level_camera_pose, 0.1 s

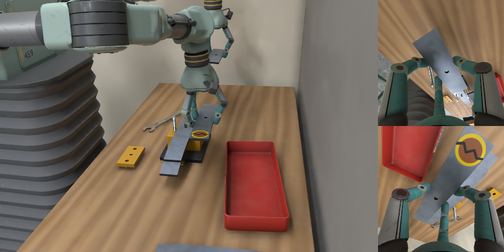R 20 398 856, 7 100 2, -98 6 17, 47, tips 0 -31 148, 22 23 144, -20 23 144. L 73 328 1241, 1 100 0, 98 -1 -22, 49, tips 0 34 148, 27 -20 145, -22 -20 144. Base. Camera 1368, -2 44 90, 100 4 0
R505599464507600502402506517047t500500500i500500500m500500500 L518582560501600500598499478049t500500500i500500500m500500500 B500500500

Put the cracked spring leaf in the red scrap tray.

R513599453507600504401507515032t500528488i492481495m509480494 L518582560501600499598499478034t500469487i498518497m503522495
